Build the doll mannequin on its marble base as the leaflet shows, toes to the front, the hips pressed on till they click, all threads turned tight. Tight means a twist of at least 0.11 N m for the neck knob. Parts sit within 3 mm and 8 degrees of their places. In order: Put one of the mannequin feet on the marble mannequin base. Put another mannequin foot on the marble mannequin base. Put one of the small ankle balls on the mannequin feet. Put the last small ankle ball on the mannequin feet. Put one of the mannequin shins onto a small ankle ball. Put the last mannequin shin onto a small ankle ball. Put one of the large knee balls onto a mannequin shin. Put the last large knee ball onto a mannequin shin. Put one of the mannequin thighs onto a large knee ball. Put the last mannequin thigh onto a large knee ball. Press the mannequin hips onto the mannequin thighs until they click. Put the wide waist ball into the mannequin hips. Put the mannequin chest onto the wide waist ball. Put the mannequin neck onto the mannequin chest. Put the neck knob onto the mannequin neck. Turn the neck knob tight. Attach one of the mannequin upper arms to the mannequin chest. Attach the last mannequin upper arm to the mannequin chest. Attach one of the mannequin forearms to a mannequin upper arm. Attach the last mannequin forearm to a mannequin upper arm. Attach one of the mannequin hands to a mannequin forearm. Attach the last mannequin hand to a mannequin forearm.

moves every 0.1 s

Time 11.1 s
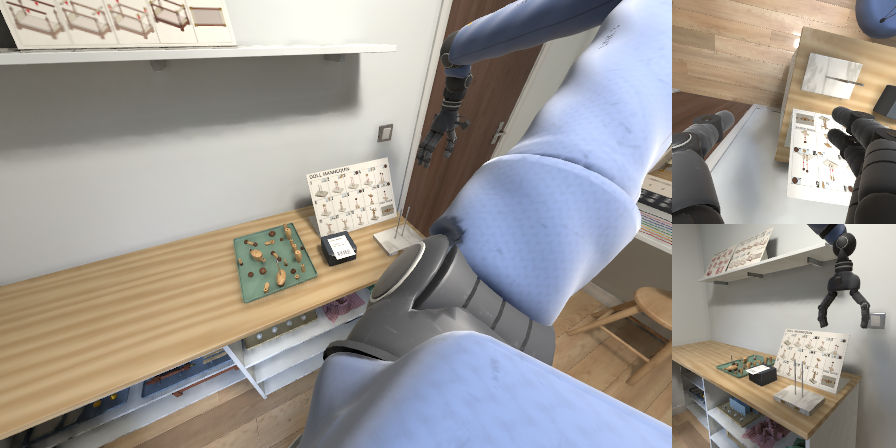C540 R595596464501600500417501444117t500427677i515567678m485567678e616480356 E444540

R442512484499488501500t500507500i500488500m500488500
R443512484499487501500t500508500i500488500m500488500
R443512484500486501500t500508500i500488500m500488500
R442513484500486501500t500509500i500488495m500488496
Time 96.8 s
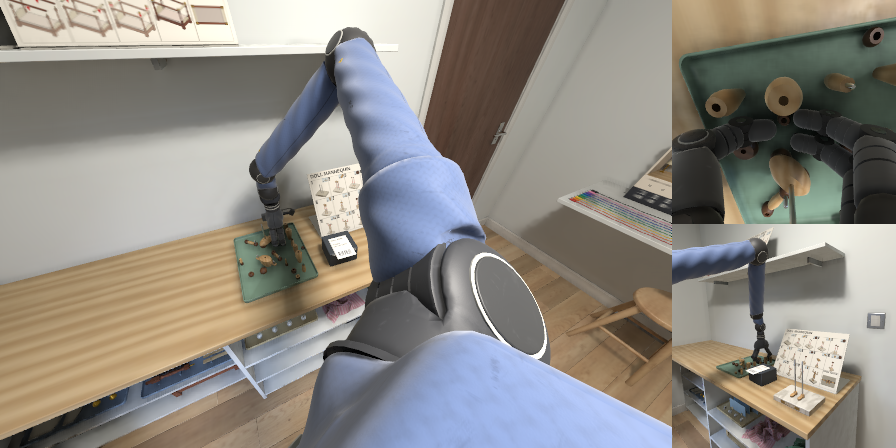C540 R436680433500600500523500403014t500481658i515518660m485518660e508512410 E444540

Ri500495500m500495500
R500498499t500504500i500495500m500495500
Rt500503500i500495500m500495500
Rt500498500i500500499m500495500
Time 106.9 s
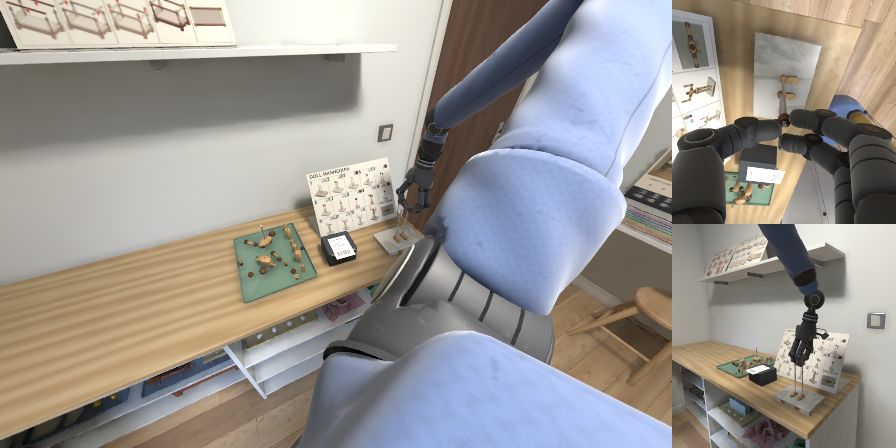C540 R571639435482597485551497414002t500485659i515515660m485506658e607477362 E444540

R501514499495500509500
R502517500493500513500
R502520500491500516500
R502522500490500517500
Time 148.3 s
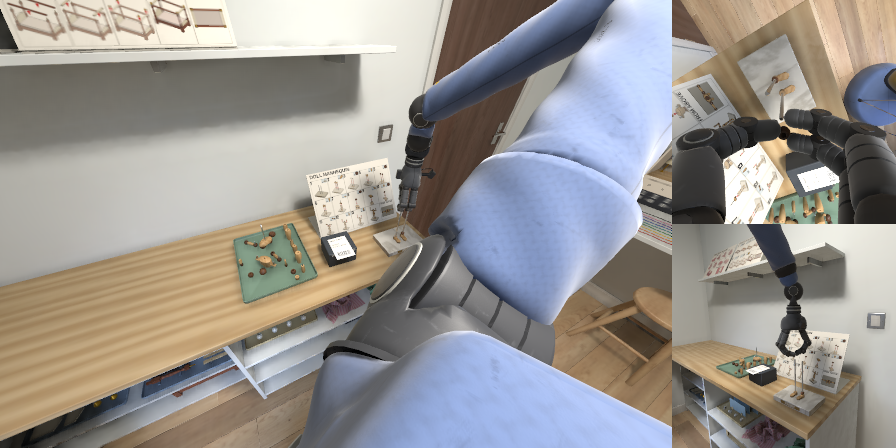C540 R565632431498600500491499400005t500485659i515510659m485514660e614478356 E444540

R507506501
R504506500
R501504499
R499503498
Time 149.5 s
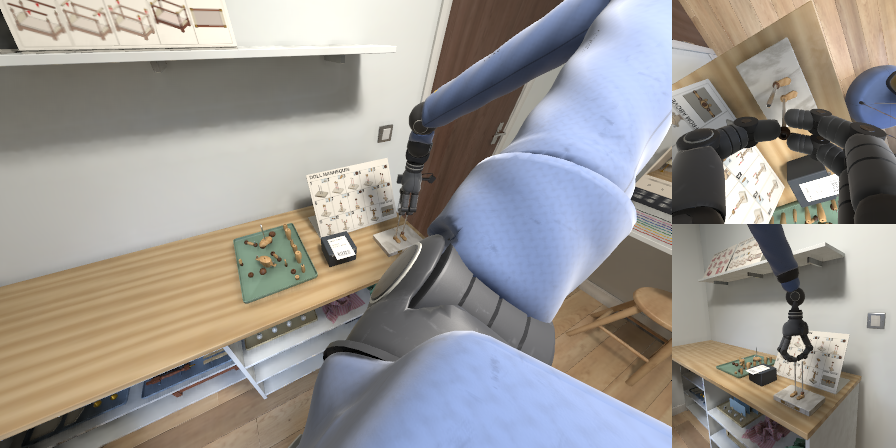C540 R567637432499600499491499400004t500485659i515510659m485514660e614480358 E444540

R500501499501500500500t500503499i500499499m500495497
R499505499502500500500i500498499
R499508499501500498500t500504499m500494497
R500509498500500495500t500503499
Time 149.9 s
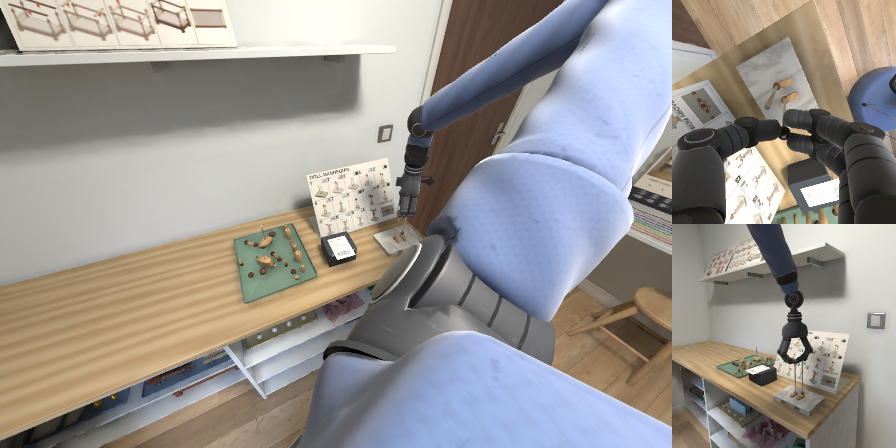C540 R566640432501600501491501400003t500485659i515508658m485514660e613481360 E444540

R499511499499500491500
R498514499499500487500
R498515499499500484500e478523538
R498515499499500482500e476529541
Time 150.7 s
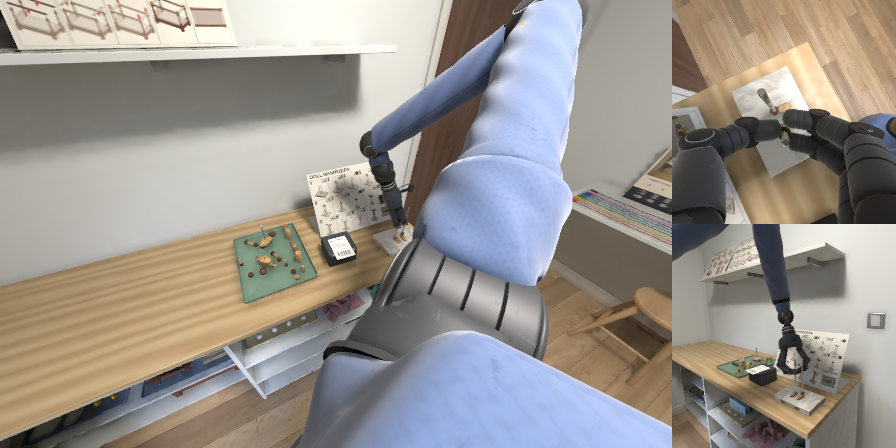C540 R567652432544590497492500400003t500486659i515508658m485514660e594498387 E444540

R499511499500500488500
R499510499500500490500
R499509499499500490500
R499510499499500490500e484533521
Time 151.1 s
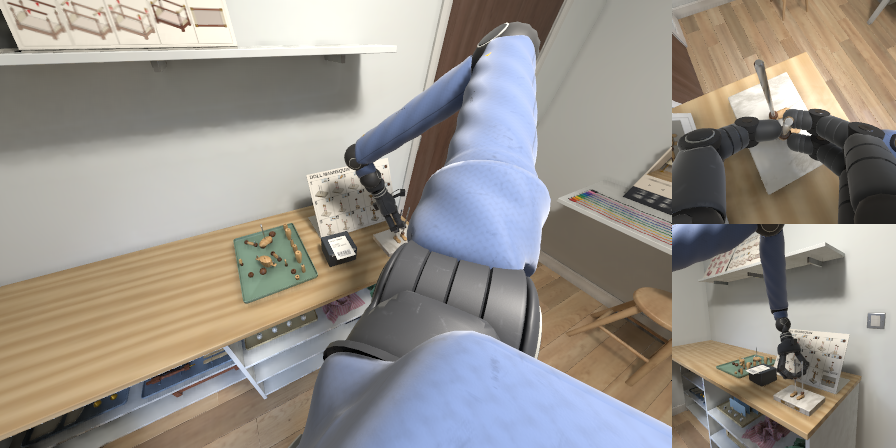C540 R567656432555583496492500400003t500486659i515508658m485515660e588510396 E444540

R499513499500500492500e483527518
R499517498500500494500e482523516
R500519499e482517513
R500520499e480510511
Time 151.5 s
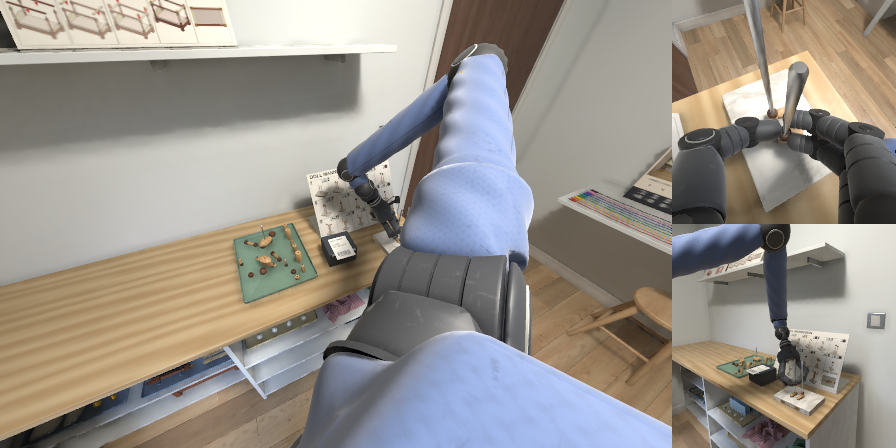C540 R567665432563578495492500400003t500486659i515508658m485515661e580518403 E444540

R500518499e479502509
R500515499e478498508
R500509499t500501499m500497498e485499505
Rt500499500m500501500e494501502
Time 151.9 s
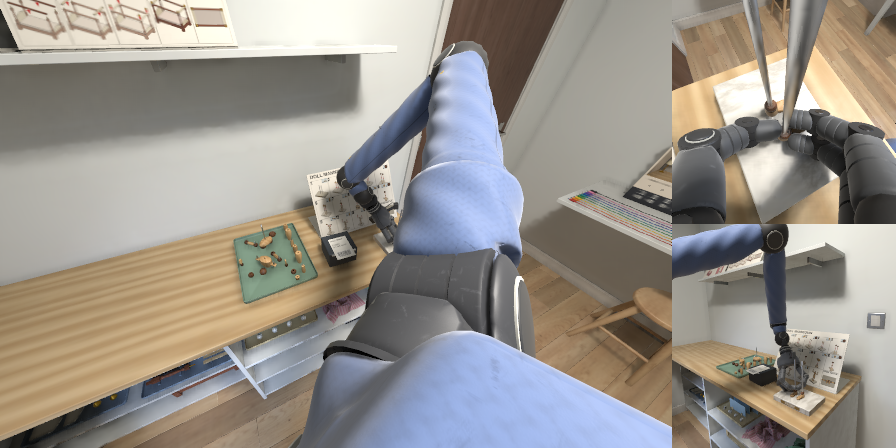C540 R567671432563577495492501400003t500486659i515508658m485515660e571517406 E444540

R501499499t500498500i500502500m500501500
Rt500497500i500504500m500503500
Rt500496500i500505500m500504500
Rt500495500i500509501m500506500
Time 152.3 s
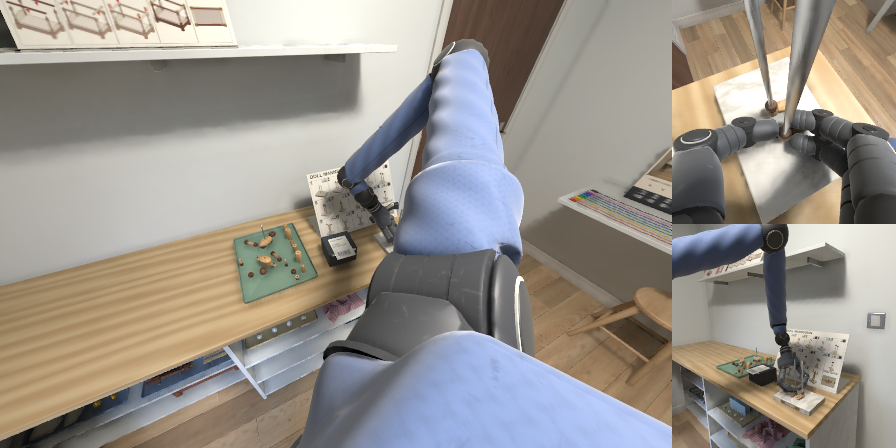C540 R567671432563578495492501400011t500482659i515512658m485518660e570517406 E444540

Rm500505500
Ri500506501m500501500
Ri500503501m500499500
Rm500498500
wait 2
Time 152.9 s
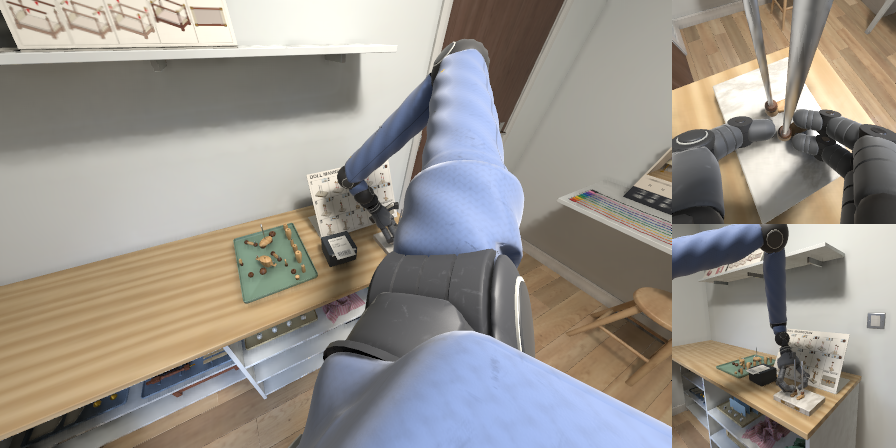C540 R567671432563578495492501400018t500479659i515519660m485520660e571517406 E444540

R500487499e489489500
R500474499e482471496
R498462499e488464491
R495458498e493466488
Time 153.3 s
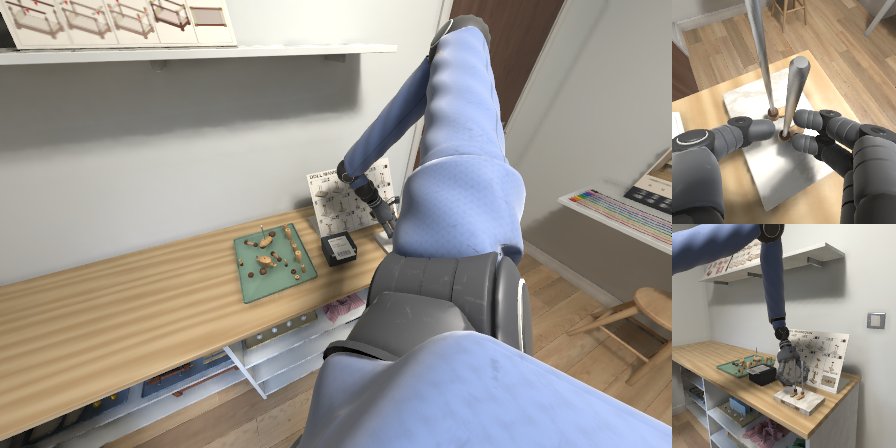C540 R567665431563578496492501400018t500479659i515519660m485520660e566505403 E444540

R478470499500502502500e477472494
R460488500500505504500e471489503
R451496501500506506500e481502506
R452498500500507507500
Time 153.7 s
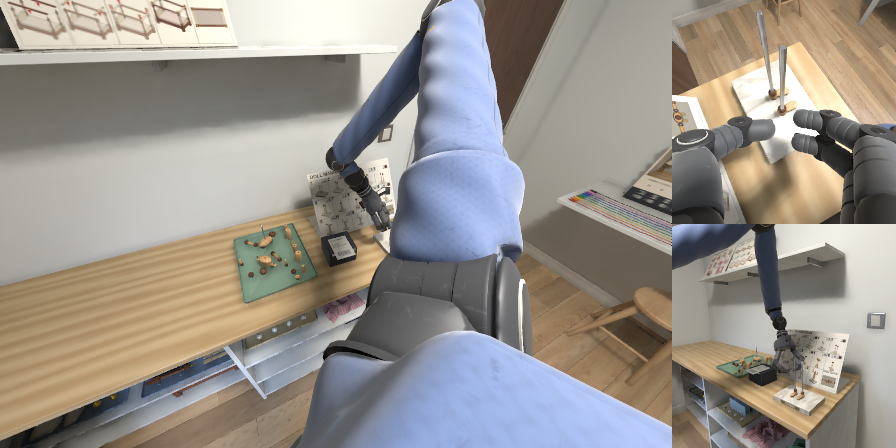C540 R552654432558581493487501401018t500479659i515519660m485520660e557496402 E444540

R453496499500508508500
R452495498501508509500t500499500i500502500m500501500
R452495499502508510500
R452496499502509510500
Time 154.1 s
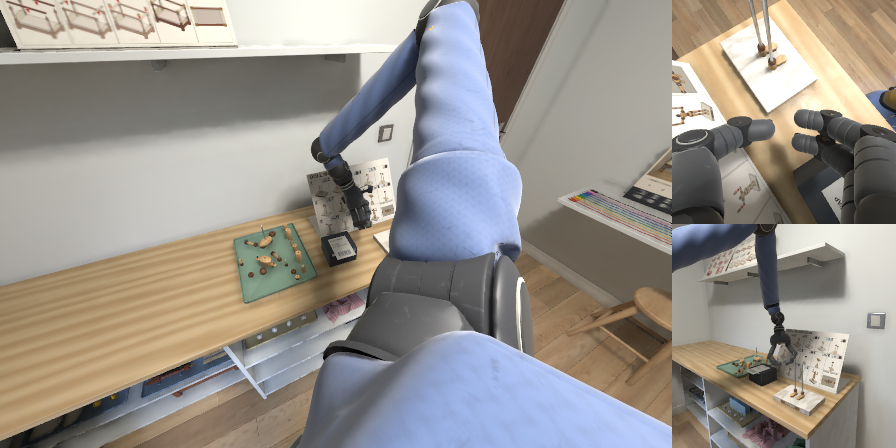C540 R530653432546588488475500403019t500478659i515520660m485520660e556498402 E444540

R452496499502510510500
R452496499502510510500
R452496499503509511500
R453496499504509511500
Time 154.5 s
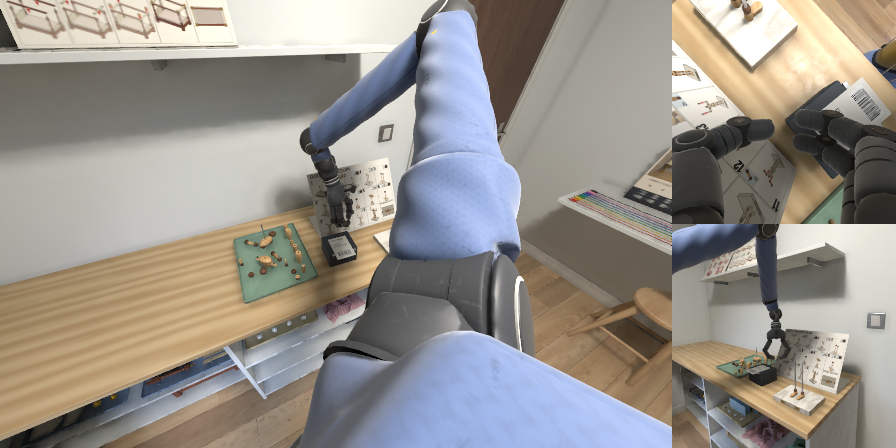C540 R509652432531594486462499408020t500478659i515521660m485521660e557501403 E444540

R453496499504510511500
R452496499504510510500
R451496499504509510500
R452496499504509509500
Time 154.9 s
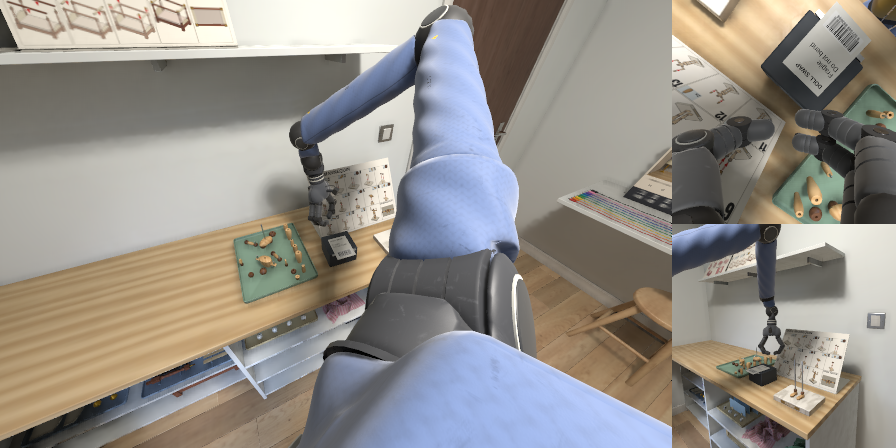C540 R487651432516598488449498414020t500478659i515521660m485521660e557504405 E444540

R452496499505509509500
R451496498505508509500
R452496498504507508500
R452496500504506507500
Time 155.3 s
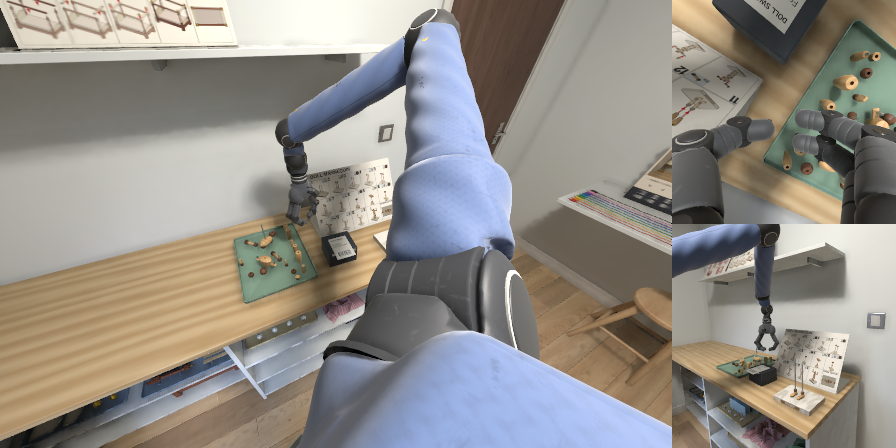C540 R465649432504600494439497421020t500478659i515521660m485521660e550505407 E444540

R452496504504505506500
R455497511503504504500
R464499524
R473504534
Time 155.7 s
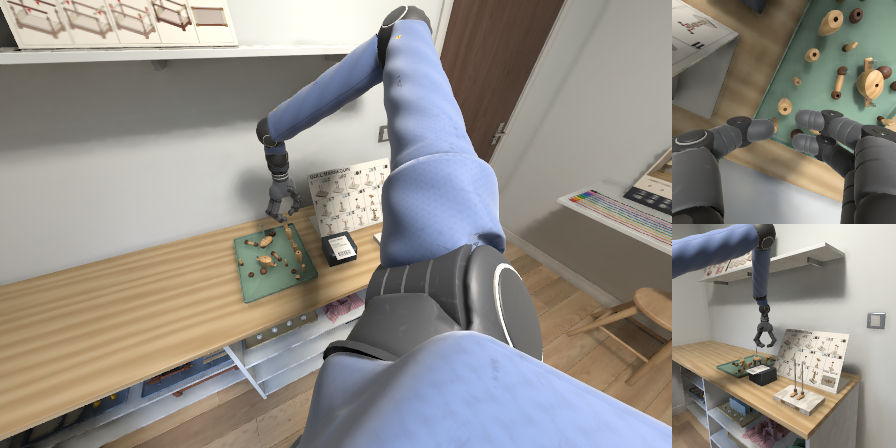C540 R446649438499600497435497424020t500478659i515521660m485521660e535504408 E444540

R484519531
R492533520501500502500
R497534509
R500526502
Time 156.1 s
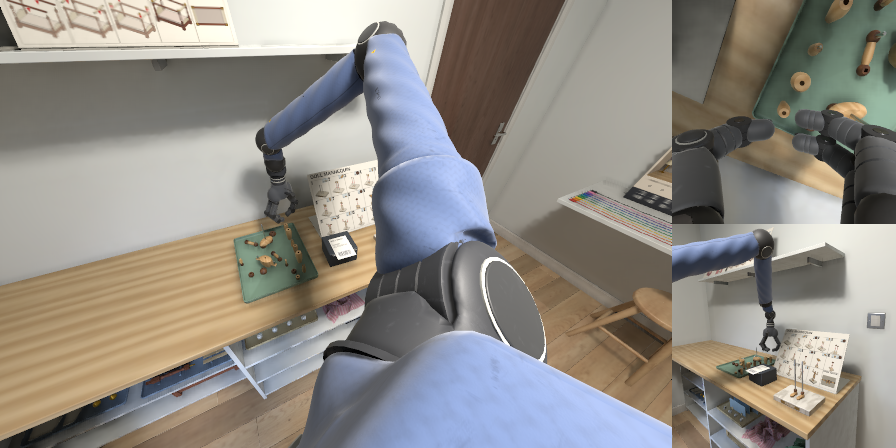C540 R441661448498600497435496424020t500478659i515521660m485521660e525510410 E444540

R501514499
hold
hold
hold
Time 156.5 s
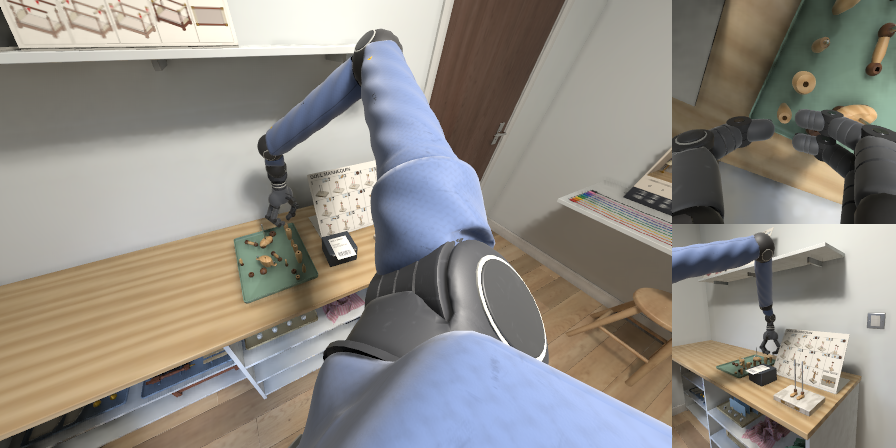C540 R441665448498600497435497424020t500478659i515521660m485521660e524512411 E444540

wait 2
R501498499
R501498499
hold
R501499499
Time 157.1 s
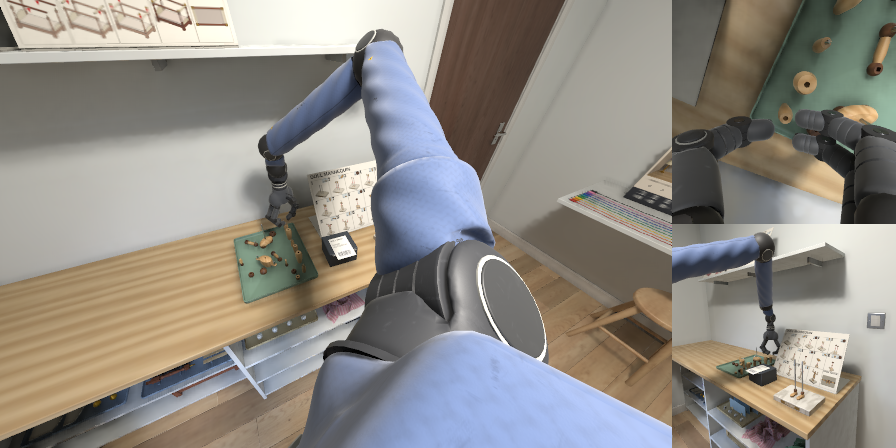C540 R441665448498600498435497424020t500478659i515521660m485521660e524513411 E444540

hold
hold
R501506498
R503514497
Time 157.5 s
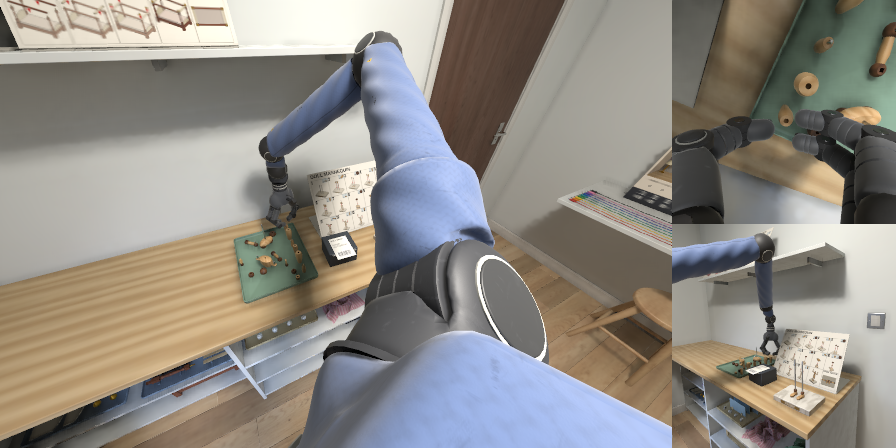C540 R441667448498600497435497424020t500478659i515521660m485521660e524513412 E444540

R503515498
R501512499
R500506499
hold
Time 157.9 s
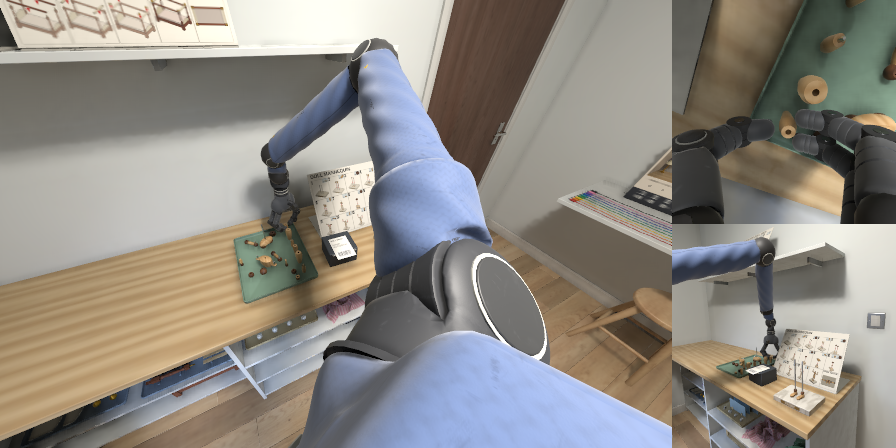C540 R442673448498600498435497424020t500478659i515521660m485521660e523516412 E444540

hold
Rt500505500i500496500m500496500
Rt500506500i500495500m500495500
Ri500495500m500495500
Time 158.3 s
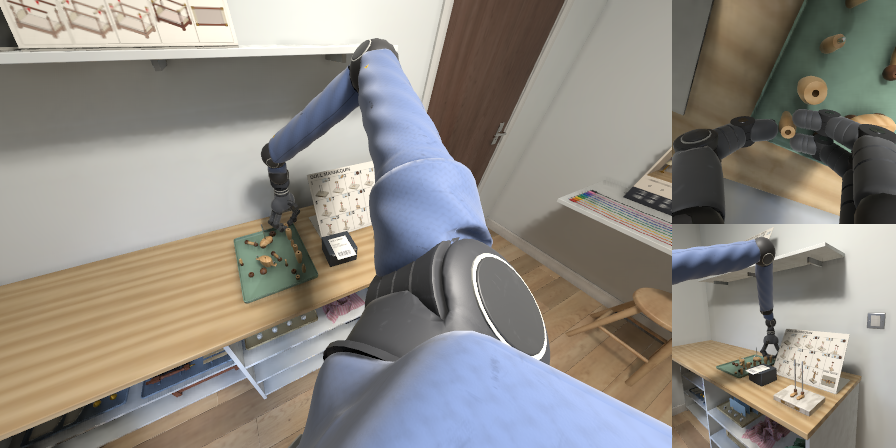C540 R442672448498600498435497424012t500483659i515517660m485517660e523516412 E444540

Rt500504500i500495500m500495500
R500498498t500503500i500495500m500495500
Rt500499499i500500499m500499499
Rt500501498i500499498m500499498
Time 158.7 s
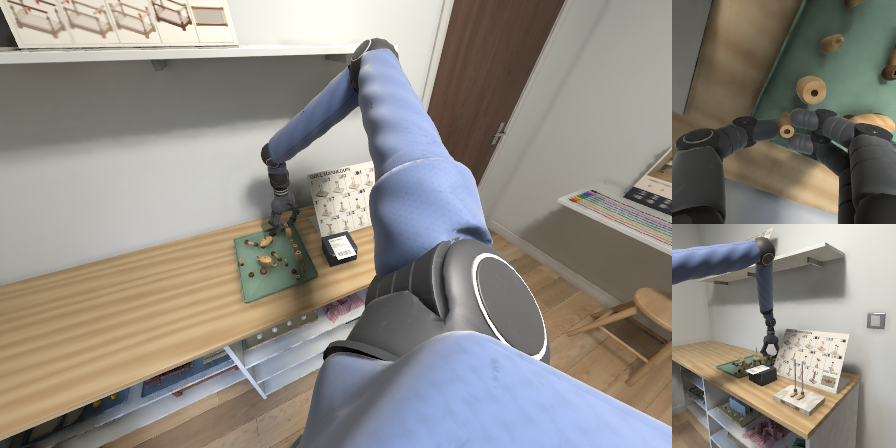C540 R442672448498600498435497424009t500483659i515515660m485515661e523516412 E444540

Rt500503497i500497498m500497498
Rm500497498
Rt500504498i500496499m500496499
hold
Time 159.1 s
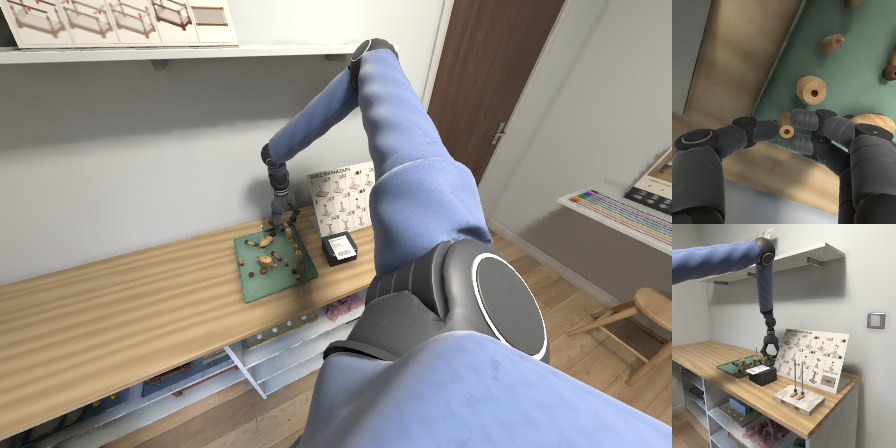C540 R442672448498600498435497424008t500484658i515515660m485514660e523516412 E444540

hold
R501488499
R501475499i500496498m500496498
R501459499
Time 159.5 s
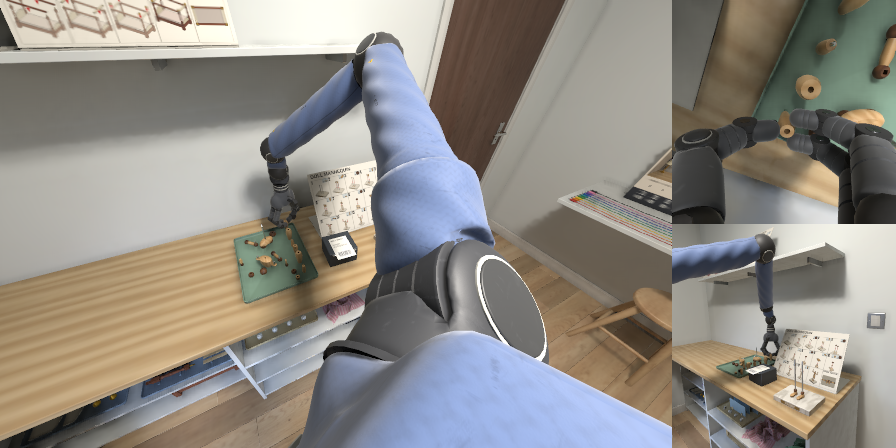C540 R442665448497600498435496424008t500484658i515515660m485514660e525514411 E444540

R502447498
R507440497
R514440496e524478491
R525446495
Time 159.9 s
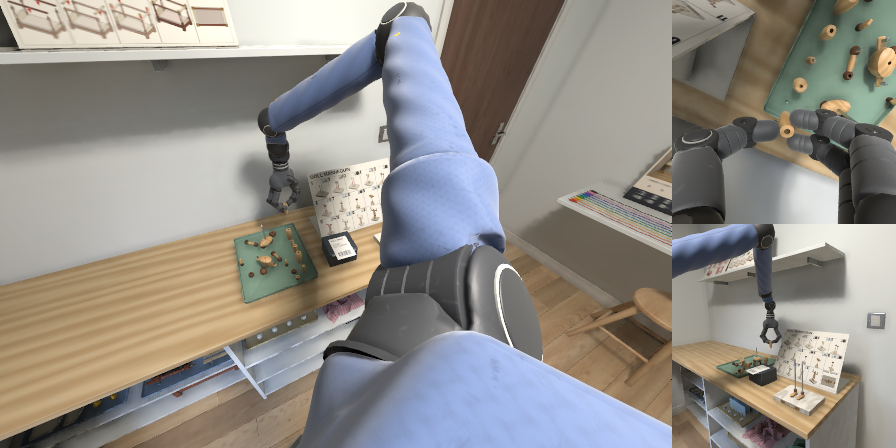C540 R447641447497600498435497424008t500484658i515515660m485514660e536502407 E444540

R533453495499499499500
R539463494
R543473493500499499500
R545482493500498499500
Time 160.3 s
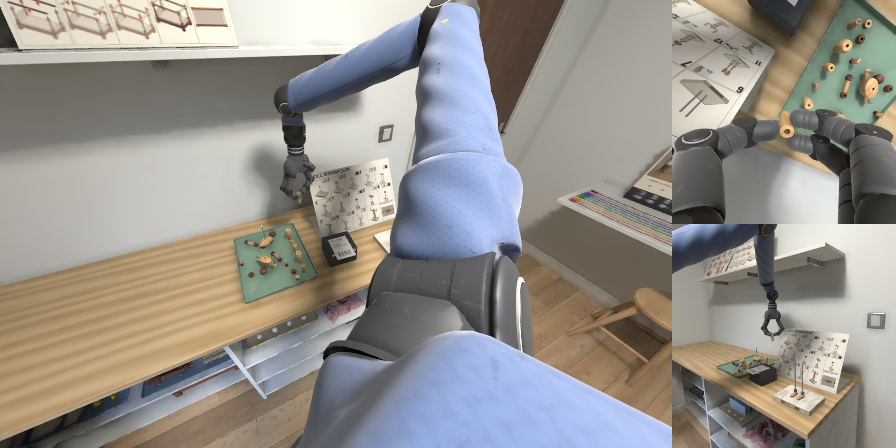C540 R464627445496600498436496423008t500484658i515515660m485514660e557498402 E444540

R543489493
R542493493499499498500
R539495494
R535497494e531516495
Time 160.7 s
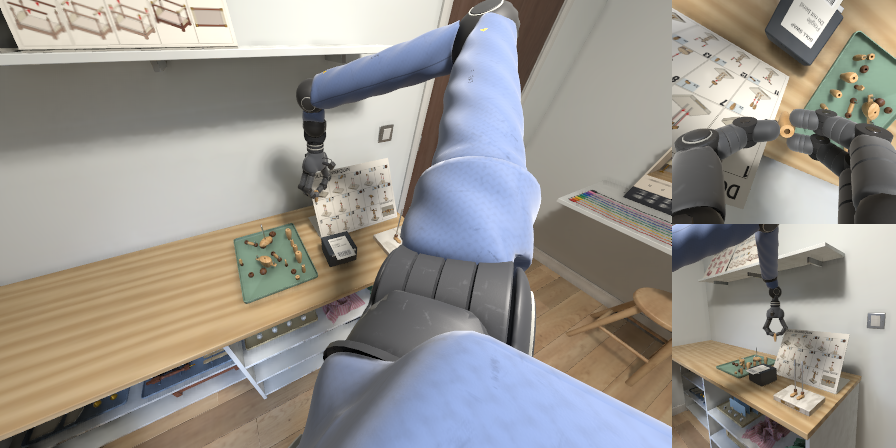C540 R481624443497600498437496422008t500484658i515515660m485514660e575502398 E444540

R533498494500499499500e532524496
R532498494e527517494
R532498494500499498500e518493488
R532497494e511474483
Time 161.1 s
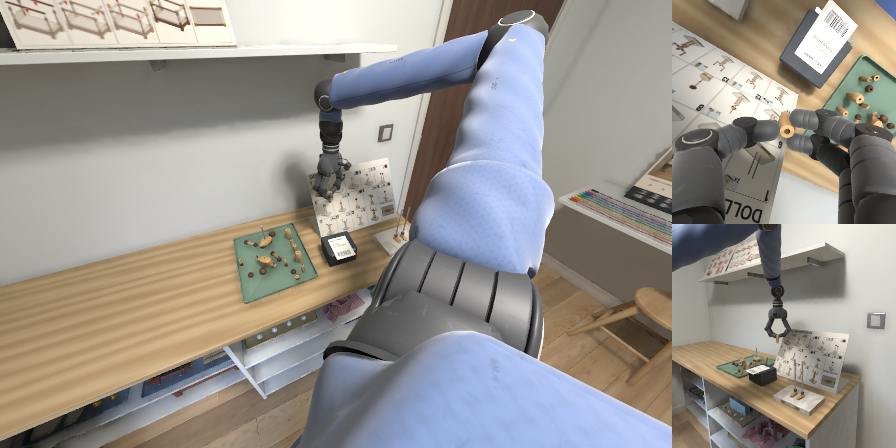C540 R495624441497600498439496421008t500484658i515515660m485514660e588507394 E444540

R533497494500499499500e509468480
R536497494t500503499i500495497e509467478
R540497493500499500500e515477478
R544497494500499500500e522487478
